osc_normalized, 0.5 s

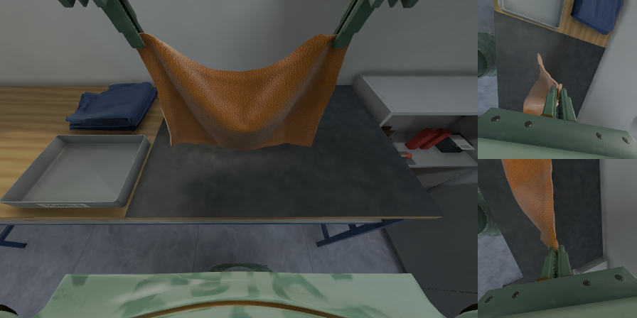R 474 -169 372, 34 0 -94, 94 0 34, 4. L 475 168 373, 34 -1 -94, 94 0 34, 6. Base. Head 0 55. Camera 158 0 473, 57 0 -82, 0 -100 0

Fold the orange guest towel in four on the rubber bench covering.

[0.000, 0.000, 0.000, 0.000, 0.000, 0.000, 0.96, 0.000, 0.000, 0.000, 0.000, 0.000, 0.000, 0.86, 0.000, 0.000, 0.000, 0.000, 0.000]
